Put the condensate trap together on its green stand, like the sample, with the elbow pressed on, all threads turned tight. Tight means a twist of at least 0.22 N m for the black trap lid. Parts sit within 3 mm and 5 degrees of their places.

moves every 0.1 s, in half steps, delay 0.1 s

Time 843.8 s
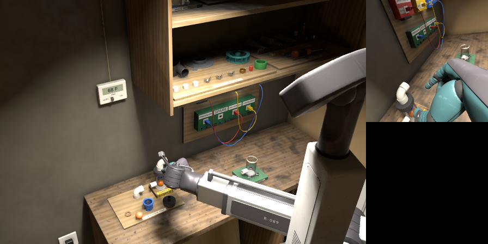C532 R489732536447563557575504566023t515518622i515577623m506536587r491531578l482532570e521700478

R436576451
R439578451500498500500
R442578450503498499500
R445578450503496499500
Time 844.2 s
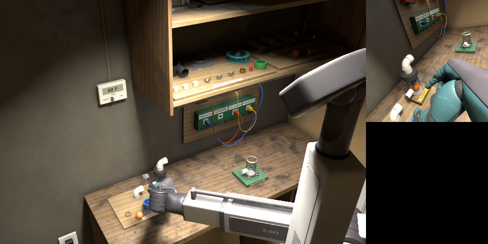C532 R475748525447562557574502567023t515518622i515577623m506536587r491531578l482532570e508714470

R445576450
R447574449500498500500
R454564454500498500500
R468548466
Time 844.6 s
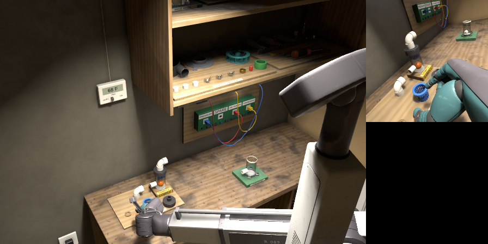C532 R464764514446561558574500568023t515518622i515577623m506536587r491531578l482532570e497728461

R482530480
R493512493
R498502499
hold
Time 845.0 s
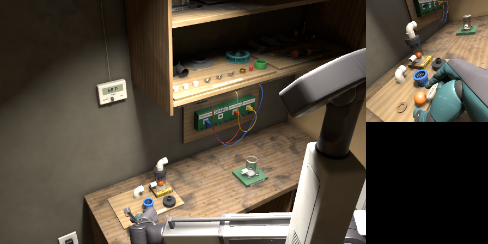C532 R460770510446562558573500568023t515518622i515577623m506536587r491531578l482532570e493735456

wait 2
R502498504
R504498505
R504498505
R502498504
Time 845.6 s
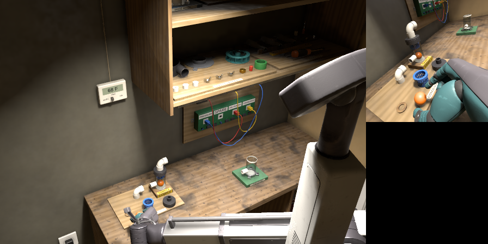C532 R460770510446562557573501568023t515518622i515577623m506536587r491531578l482532570e493735456

hold
hold
R508506513
R514514522
R512522528
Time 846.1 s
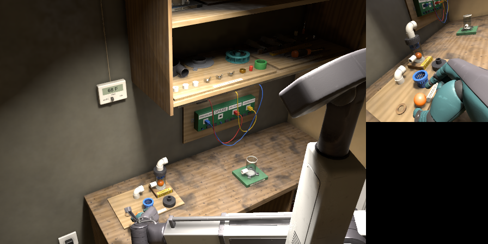C532 R461770511446562557573500568023t515518622i515577623m506536587r491531578l482532570e493735457

R504528529
R496532527
R488530521
R488526518
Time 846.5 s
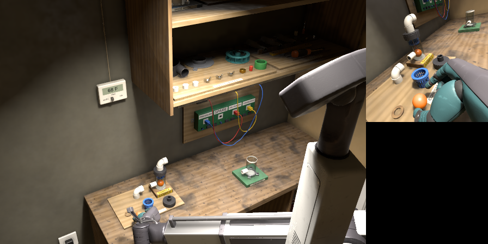C532 R461777517446562557573501568023t515518622i515577623m506536587r491531578l482532570e494740462

R490520515
R496512509
hold
hold
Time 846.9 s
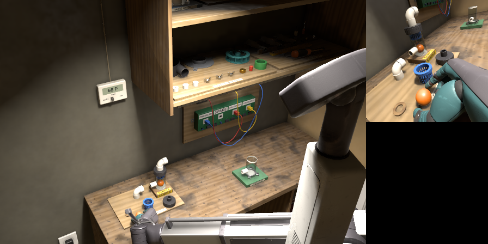C532 R459780519446562557573501568023t515518622i515577623m506536587r491531578l482532570e491744464

Rt500502500i500498500
Rt500506500i500494500
Rt500509500i500491500
Rt500510500i500494500
Rt500503500i500494500
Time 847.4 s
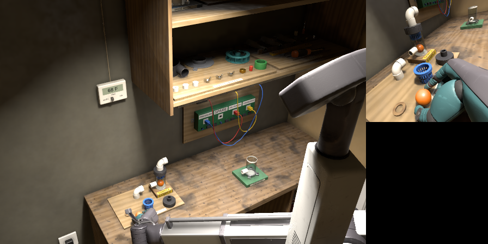C532 R459780519446562557573501568014t515524622i515570623m506536587r491531578l482532570e491744464

Rt500499500
Rt500503499i501491499m500500499r500499498l501500499
Rt501510497i502489498m500498496r500499496l502499496
Rt501514496i501489498
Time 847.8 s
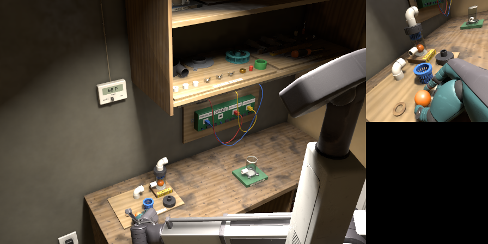C532 R459780519446562557573501568013t515524622i515567623m506536586r491531578l482532570e491744464

Rt501516496i501488498m500498496r500499496l502499496
Rt501514496m500498496r500499496l502499496
Ri502486498m500498496r500499496l501499496
Rm500499496r500499496l501499496
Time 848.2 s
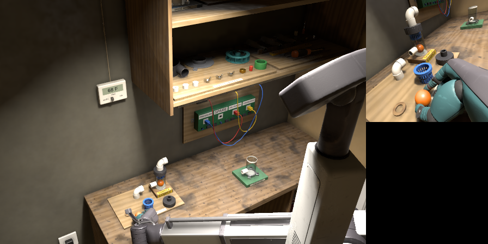C532 R459780519446562557573501568010t515525622i515567623m506533581r492530573l484531564e491744464

R501496503i502488498m500499496r500499496l501500496
R501480503m500499496r500499496
R503460502m500499496r500499496l500500498
R510438507m500499496r500499496l500500498
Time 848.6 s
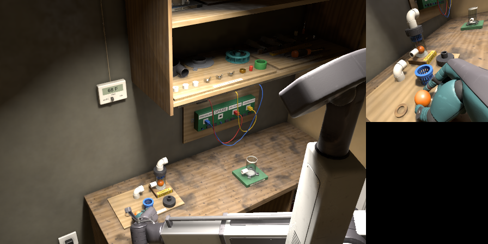C532 R459778519446562557573501568009t515525622i516566623m507532576r492529569l484530559e491742464

R520424516500504500500
R543430537501508498500m500500497r500500496l500501499
R563444553500512500500
R578458563500514500500
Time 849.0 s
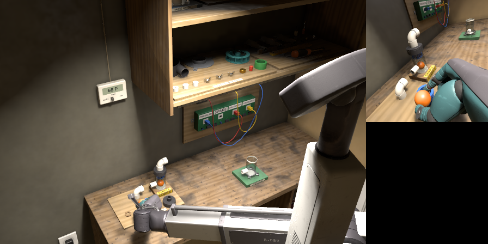C532 R465764524449562559575500566009t515525622i516566623m507532573r492528566l483530557e494731467

R585464563500516500500t502514497m500501498r500501497
R588468563500516500500
R591470562498518499500
R592474561498518499500
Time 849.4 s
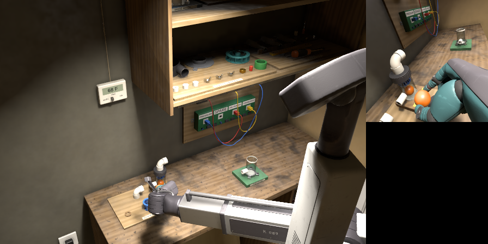C532 R483756537455563564582501557010t515524622i516566623m507533571r492529564l483531557e506723477

R593478559500518500500
R594482557501518498500
R594484557499518497500
R595488556498518499500
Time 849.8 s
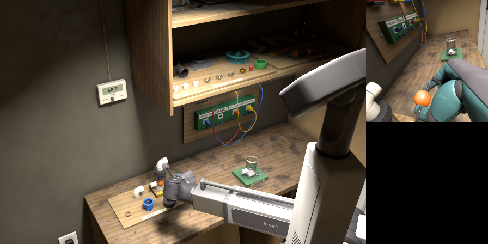C532 R502752549464563569589500546010t515524622i516566623m507533570r492529564l483531557e518719487

R598492555500518500500
R599496551500518500500
R600498549498520499500
R601500547498520499500
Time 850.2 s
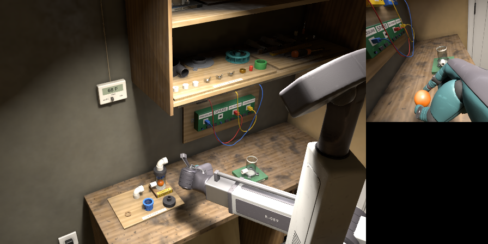C532 R523750560473564572594501535010t515524622i516566623m507533570r492529564l483531557e531717497

R602500546498520499500
R603500544498520499500
R603500541500520500500
R604500540500520500500
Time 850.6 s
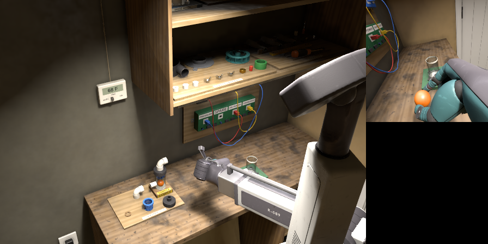C532 R545750569483565574598501522010t515524622i516566623m507533570r492529564l483531557e543716506

R605500538498520499500
R606500536498520499500
R607500532498522499500t503514496i501489498m500500499
R602500529498522499500
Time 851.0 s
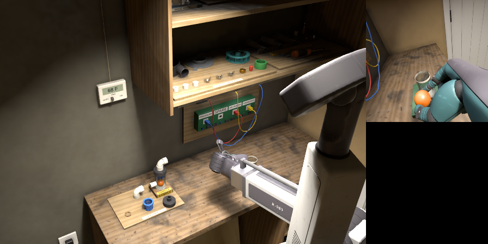C532 R567750577494566575600501508010t515524622i516566623m507533570r492529564l483531557e557716514

R594500526498520499500
R574500519498514499500
R551500513500510500500
R527500506
